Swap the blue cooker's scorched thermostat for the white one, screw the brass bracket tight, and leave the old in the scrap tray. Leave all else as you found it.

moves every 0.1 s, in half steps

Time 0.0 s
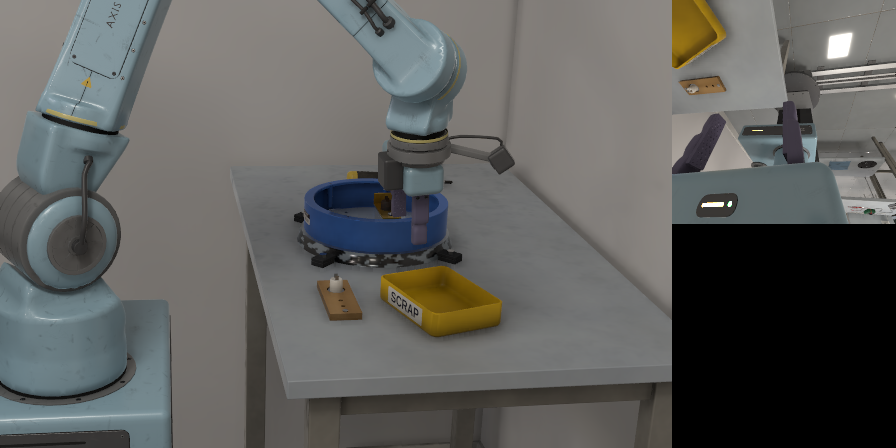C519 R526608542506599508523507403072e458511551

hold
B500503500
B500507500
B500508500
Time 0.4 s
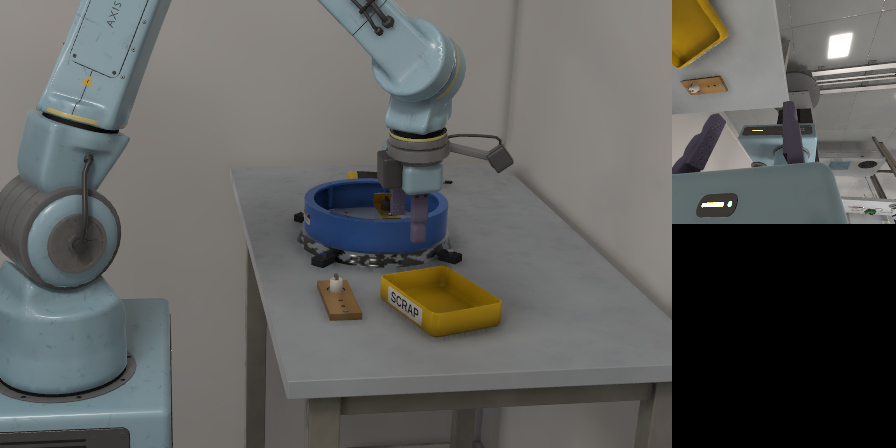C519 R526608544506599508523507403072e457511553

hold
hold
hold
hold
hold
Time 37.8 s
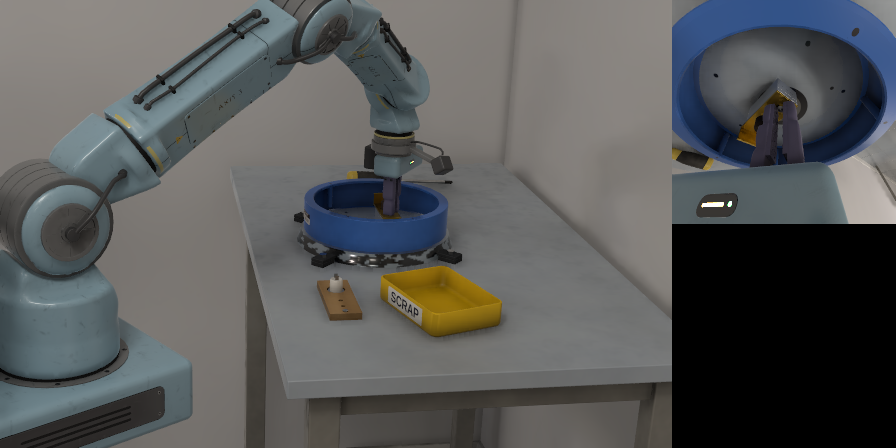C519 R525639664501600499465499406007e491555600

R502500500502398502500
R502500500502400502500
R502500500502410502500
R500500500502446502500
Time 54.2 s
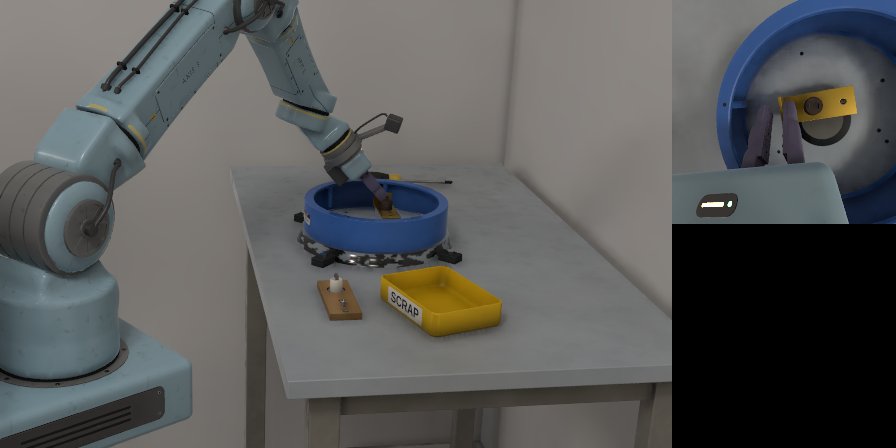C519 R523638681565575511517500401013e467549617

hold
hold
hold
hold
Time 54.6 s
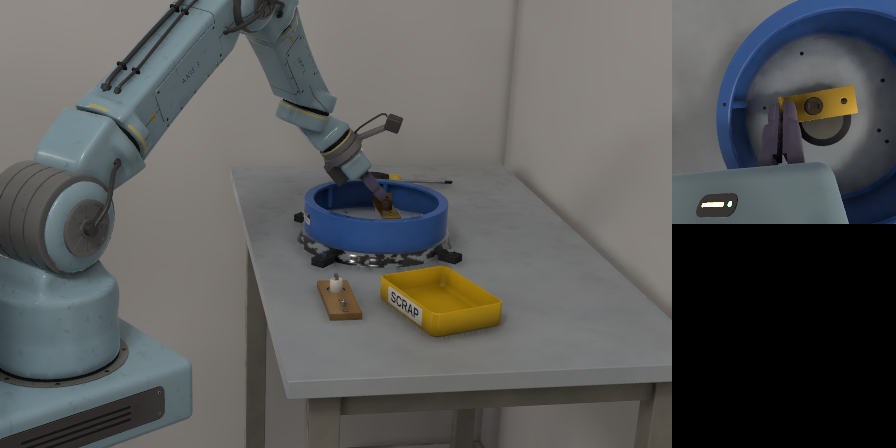C519 R523639681565575511517500401002e467549617

hold
R500490500
R500476500
R505466497e505484483
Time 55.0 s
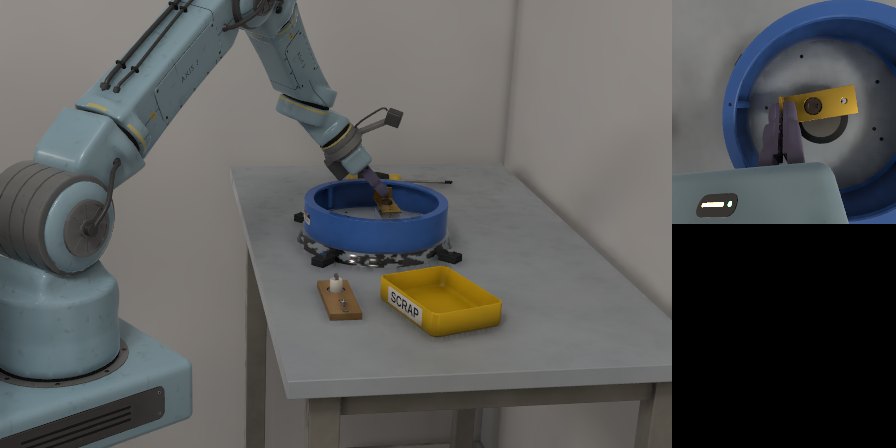C519 R523635681565575511517500401001e467548616

R510462492500502500500
R525464476500508500500
R543466458500512500500
R561476439500516500500
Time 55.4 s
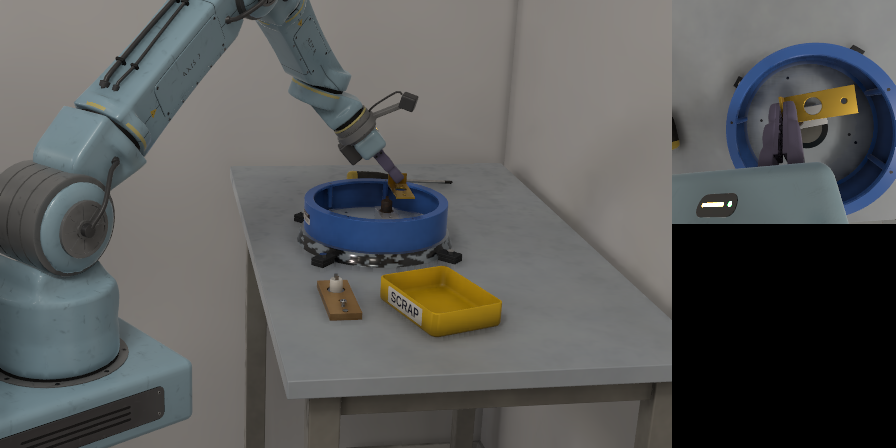C519 R529628676566575508512500401001e469544611

R574488427500516500500
R576496423500516500500
R579500420500518500500
R577500421500518500500
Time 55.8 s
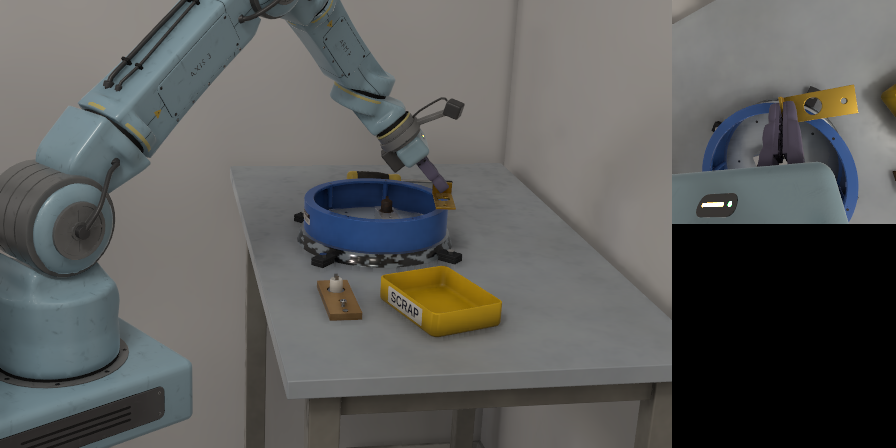C519 R547627657566575498497500400001e476543604

R577500421500518500500
R577500421500518500500
R576500423500518500500e542512465
R574510425500518500500
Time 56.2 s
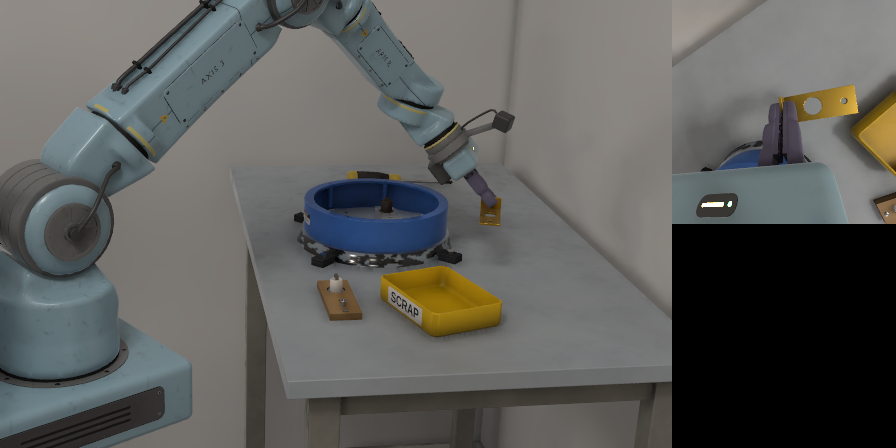C519 R564627640565575489483500401001e484544597

R567532430500518500500
R551558447498518500500
R531578467498516500500
R514582482500512500500
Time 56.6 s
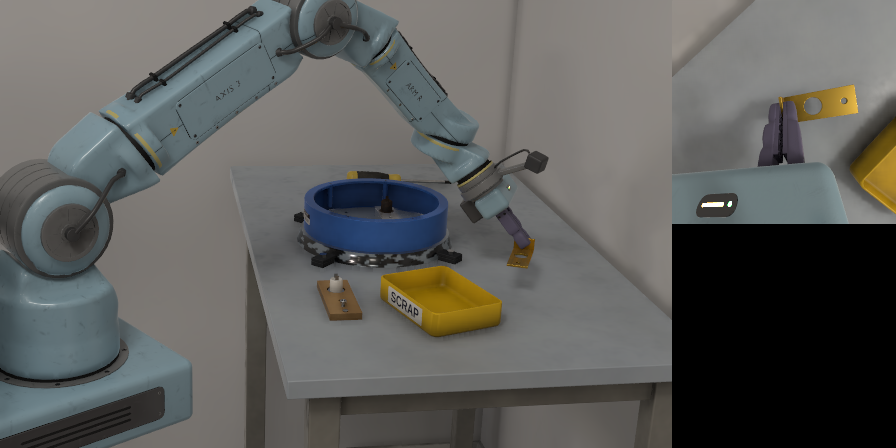C519 R574641630563576481471499404001e492553596

R505568493500508498500
R503546496
R500528500500502500500
R498512500
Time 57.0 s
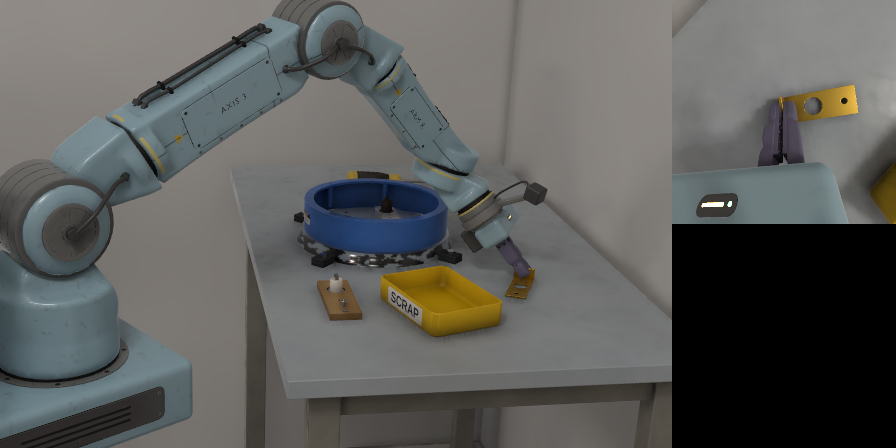C519 R575650630562575479468500405001e495561600

hold
hold
hold
R500502500500500500524
hold
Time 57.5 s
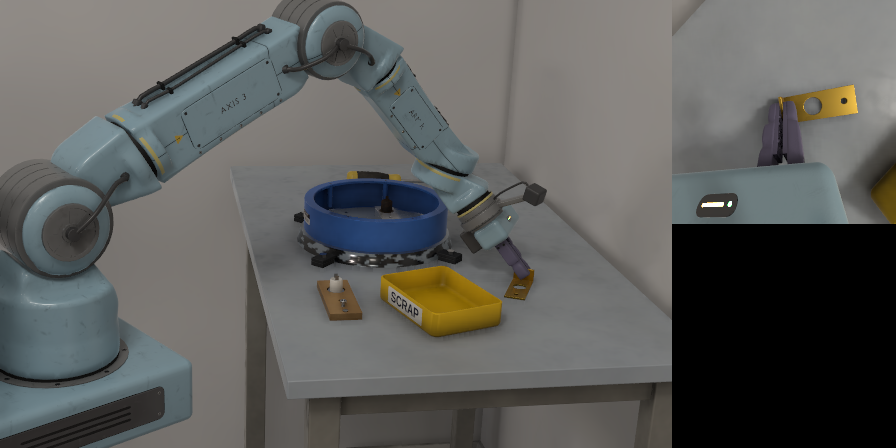C519 R575650630562575479468500405006e495561600

hold
hold
hold
hold
R500492500
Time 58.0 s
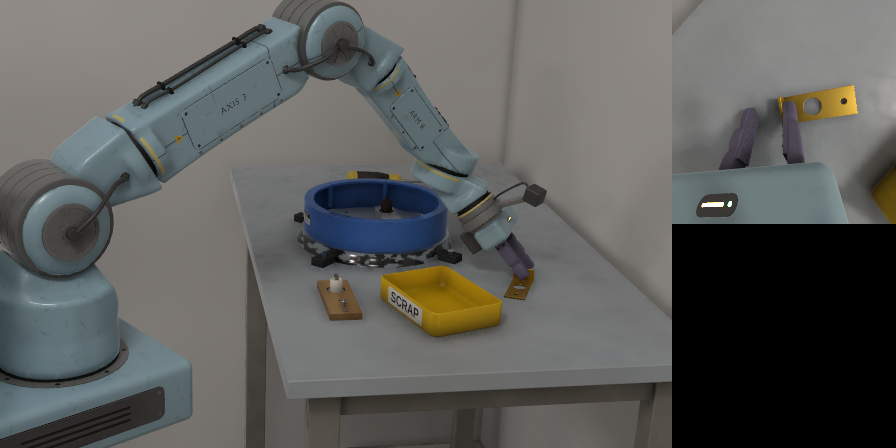C519 R575650630562575479468500405030e495561600

R498480498
R494464499
R489448504500498500500
R478436516500496500500
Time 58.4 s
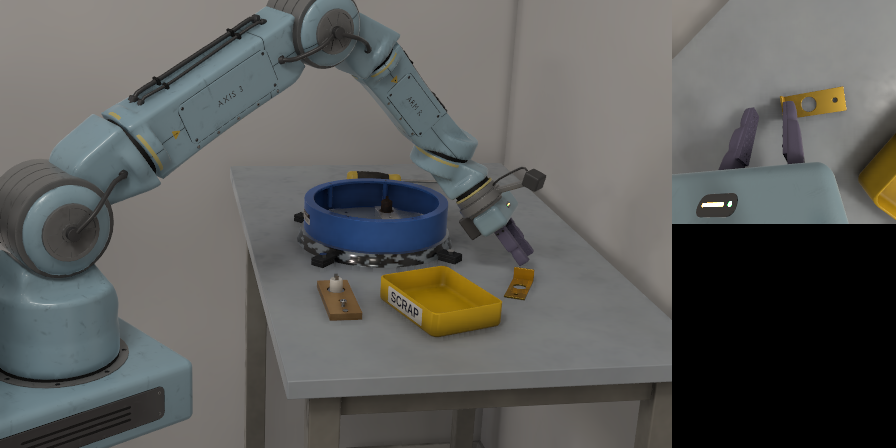C519 R574645629562575479468500405030e493556598

R466422528500494500500
R447430540500494500500e462450497
R429458551500494500500
R419482561500494500500
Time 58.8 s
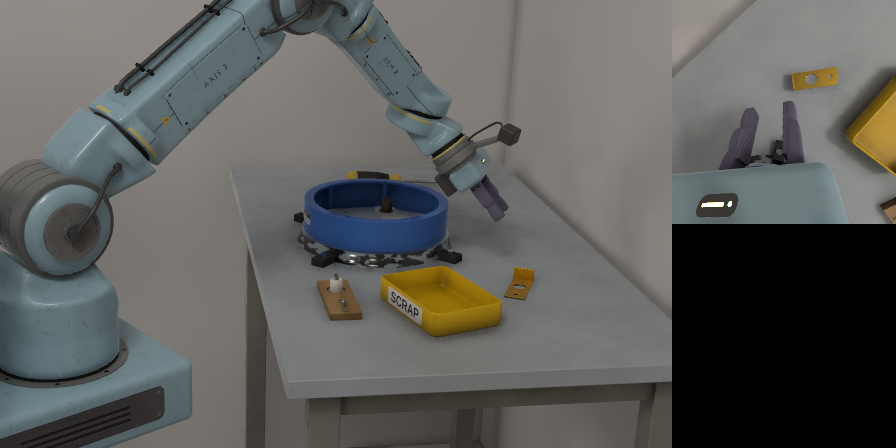C519 R562630638563575482473500404030e484546598

R413492566500494500500
R414498562500494502500
R416500563498494500500
R414500564500494500500
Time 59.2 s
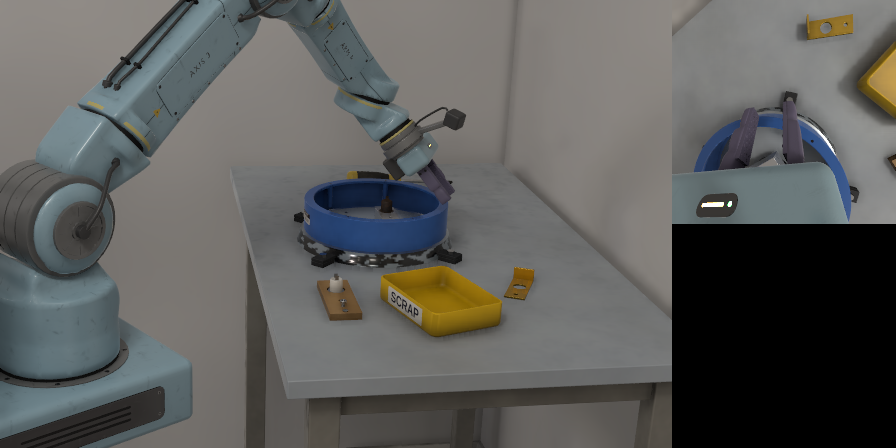C519 R543628652564575485478500403030e474542605

R411502566500494500500
R417504561500494500500
R419508561500494500500e467506530
R433508550500494500500
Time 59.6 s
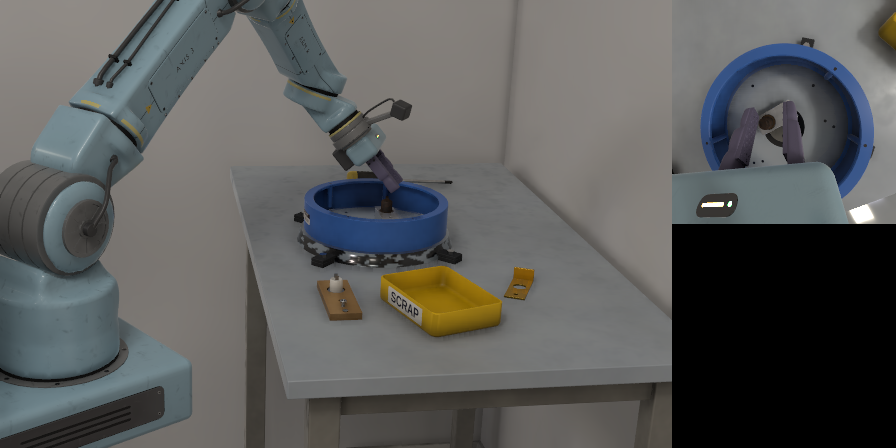C519 R527629664565575488482500402030e465543612

R450508535
R469506520500498500500
R488504510
hold
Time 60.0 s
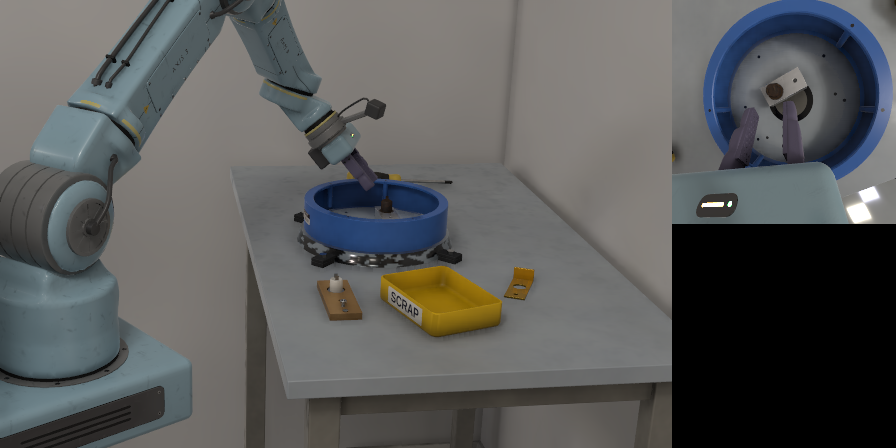C519 R517631671565575490484500401030e462544615

hold
hold
hold
R515514499
R527528499
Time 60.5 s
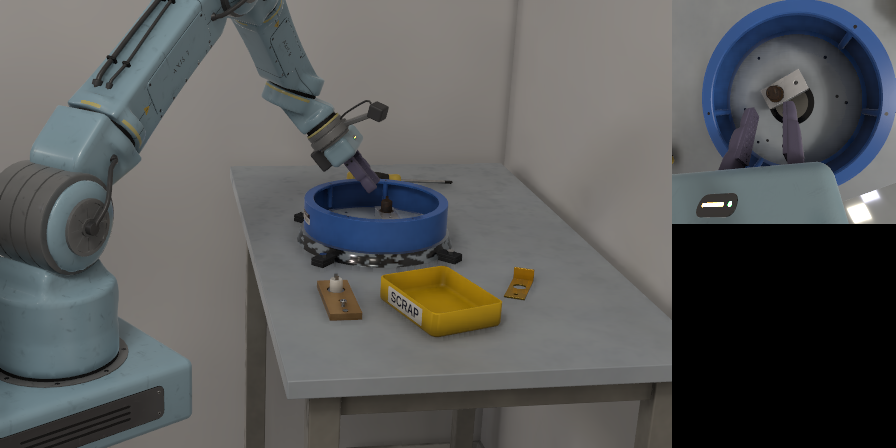C519 R519633671565575490484500401030e463544615

R531534498
R525530499
R520524502
R516516503
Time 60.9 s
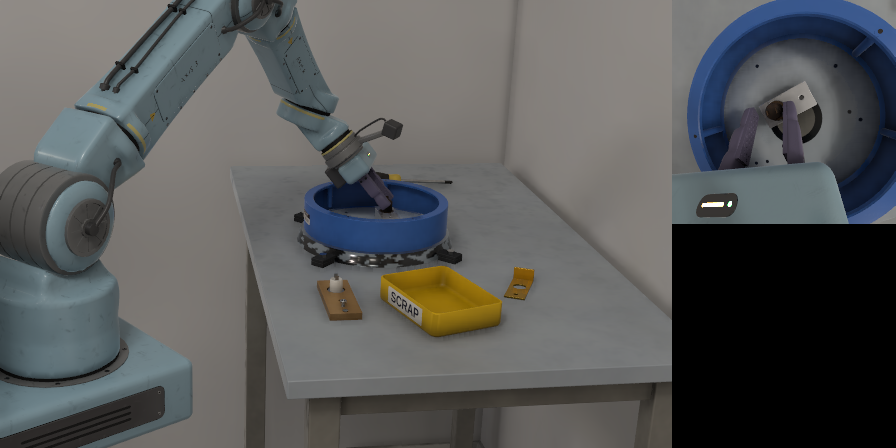C519 R524639671565575490484500401030e467550617

R507506504
hold
hold
hold
